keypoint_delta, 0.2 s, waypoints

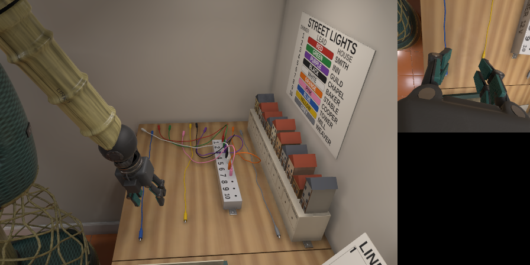R -133 601 575, 20 96 21, 98 -18 -11, 60. Base. Camera 718, 1 55 83, 100 -1 0

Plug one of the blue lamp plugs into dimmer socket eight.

R495526494463501453466520478 B500500500
